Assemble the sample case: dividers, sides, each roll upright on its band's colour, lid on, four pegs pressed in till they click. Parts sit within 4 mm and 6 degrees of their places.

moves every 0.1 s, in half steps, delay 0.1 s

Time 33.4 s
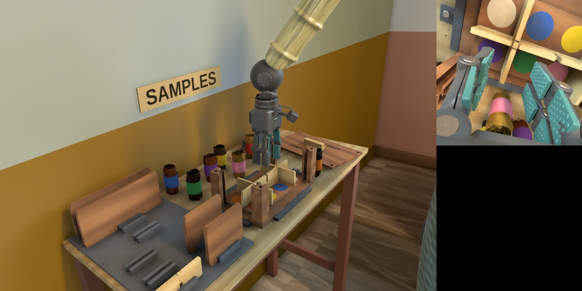C524 R529604470500600500442500418048e607455447

R458464420500464500500e502490481
R455480412500462500500e483496482
R454492409500462500500e472500484
R453496408498462499500
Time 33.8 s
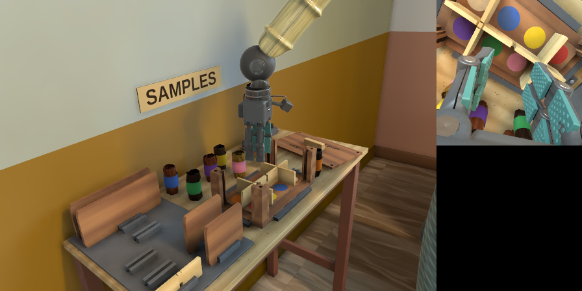C524 R522597456500600500463500407048e606454443

R453498408498462499500
R451498409499462502500
R454496409499464502500
R454496409499464502500
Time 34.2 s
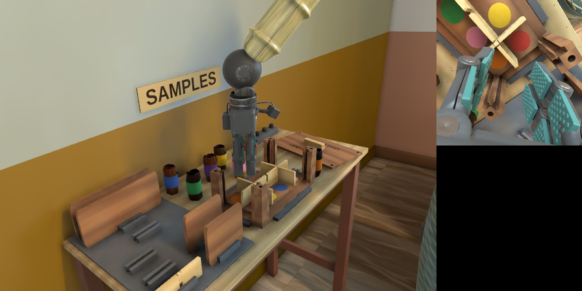C524 R512596436500600500491500400048e598454439

R451496409500462500500e459514488
R451498409500462500500e457516490
R453498410497464500500e457516484
R454496409497464500500e453516482
